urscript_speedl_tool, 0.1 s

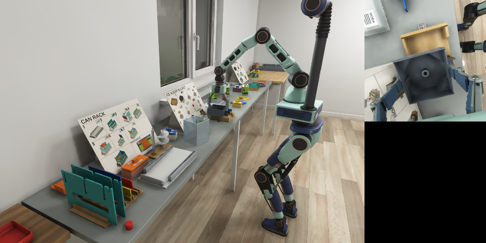R 258 529 1664, -2 100 0, 88 2 -47, 119. Base. Camera 620, -1 35 94, 100 2 0

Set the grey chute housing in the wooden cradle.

speedl(in_tool([0.152, 0.076, -0.004, 0.05, -0.02, -0.02]), a=5)
rq_move(55)
set_base([0.000, 0.000, 0.00])
